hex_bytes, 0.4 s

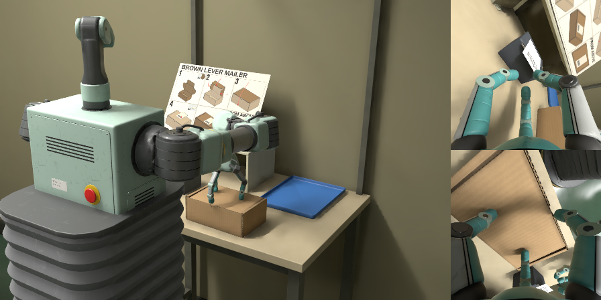R -1 752 1705, -5 100 -6, -99 -5 9, 105, tips 0 -61 147, 52 30 147, -53 29 146. L -237 783 1888, 54 20 82, 11 -98 17, 29, tips 0 22 146, 19 -12 147, -20 -12 147. Base. Camera 1703, 0 33 94, 100 -1 0

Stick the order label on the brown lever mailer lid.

81C80E69E80180C80E3CA8008008008148088007EB80D800800800800800800800CB0800800800800800800800800800800800800
